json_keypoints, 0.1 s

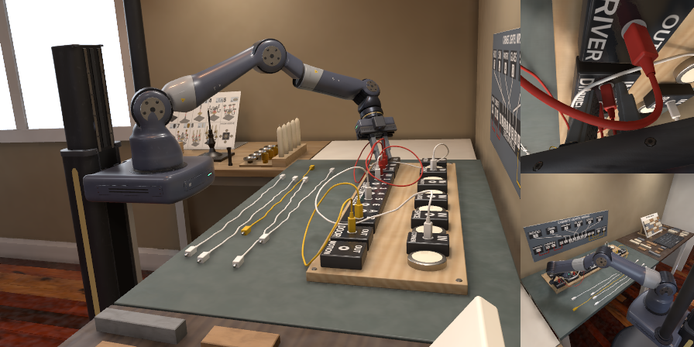R 665 254 884, 28 -53 -80, 88 48 -1, 21. Base. Camera 815 -1194 1187, -34 91 -22, 94 33 -7
{"arm": {"points": [631.5, 317.5, 980.2, 647.1, 244.6, 884.0, 683.1, 264.0, 883.8]}, "base": [0.0, 0.0, 0.000]}

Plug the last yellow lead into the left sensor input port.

{"arm": {"points": [629.9, 319.6, 988.5, 645.6, 247.4, 891.8, 681.6, 266.8, 891.8]}}
